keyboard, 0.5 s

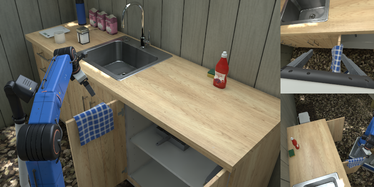R -301 818 1309, 17 87 46, 62 27 -74, 123. Camera 1824, -1 55 83, 100 1 0

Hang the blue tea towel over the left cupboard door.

> d10 r23 s12 z5
